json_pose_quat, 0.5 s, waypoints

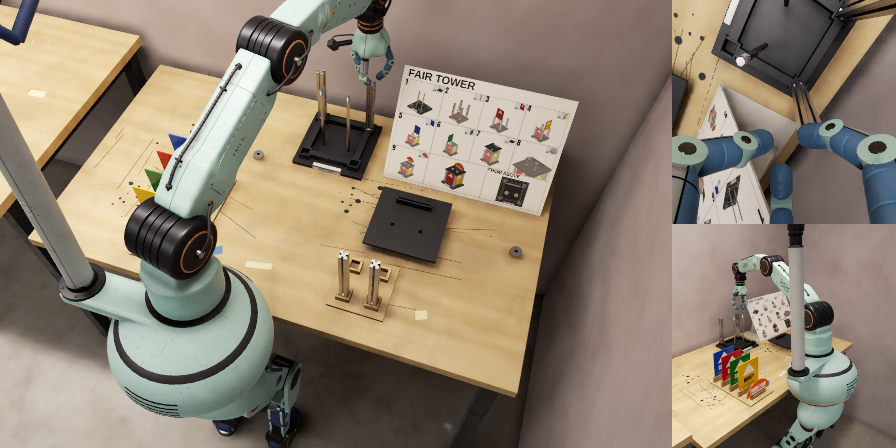R 649 -162 244, 2 -2 -100, 100 0 2, 25, tips 0 -18 143, 20 9 145, -20 9 144. Base. Camera -452 -474 1252, 53 20 -82, 33 -94 -2
{"arm": {"position": [0.649, -0.162, 0.244], "rotation": [0.013, 0.709, 0.706, -0.001], "gripper": 0.025, "thumb": [0.000, -0.018, 0.143], "index": [0.020, 0.009, 0.145], "middle": [-0.020, 0.009, 0.144]}, "base": [0.000, 0.000, 0.000]}

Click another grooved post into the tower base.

{"arm": {"position": [0.456, -0.200, 0.287], "rotation": [0.009, 0.709, 0.705, -0.002], "gripper": 0.037, "thumb": [0.000, -0.027, 0.147], "index": [0.024, 0.013, 0.147], "middle": [-0.023, 0.013, 0.146]}}
